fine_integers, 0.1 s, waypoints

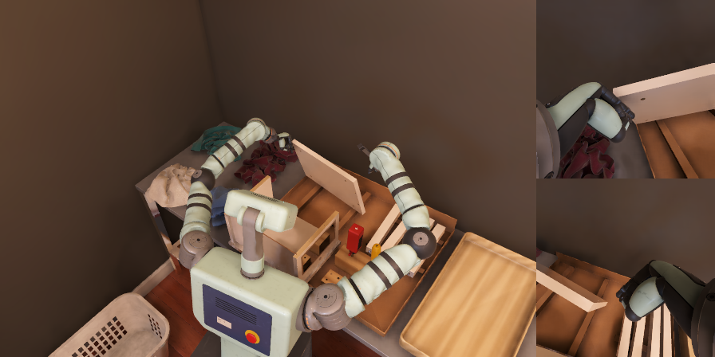R 654 -158 318, -2 48 -87, 92 -34 -21, 0, tips 18 37 68, 15 38 104, 5 36 63. L 732 202 238, -4 -47 -88, -100 7 1, 0, tips 18 -37 67, 15 -40 104, 5 -37 62. Base. Camera -439 -452 1373, 60 40 -69, 48 -87 -9
65400,-15837,31792,-22407,-14785,-3524,0,1770,3692,6756,1490,3812,10385,491,3648,6292,73231,20188,23801,18685,-20073,4606,0,1777,-3719,6728,1450,-3975,10446,509,-3675,6194,0,0,0

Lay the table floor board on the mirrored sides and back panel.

65422,-15848,31733,-22414,-14786,-3531,0,1816,3720,6706,1462,4010,10424,493,3669,6215,73229,20074,23795,18709,-20111,4607,0,1777,-3730,6707,1430,-3985,10483,507,-3683,6193,45,67,-2
